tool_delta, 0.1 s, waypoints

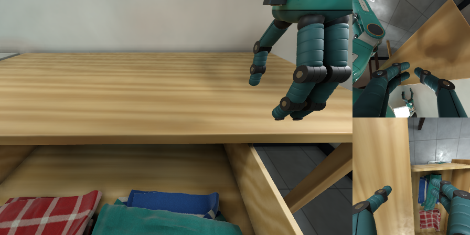R 142 99 195, 0 100 -1, 0 -1 -100, 82, tips 0 -50 145, 12 49 147, -12 49 147. L -354 255 -130, 53 52 66, -61 -30 73, 9, tips 0 15 146, 12 -11 147, -12 -10 147. Base. Head 0 38. Camera 971, 0 61 79, 100 0 0

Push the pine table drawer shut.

R500500500499499499501t500500500i500501500m500500501 L521501524500501500491t500493500i500506500m500506499 B500500500 E499497
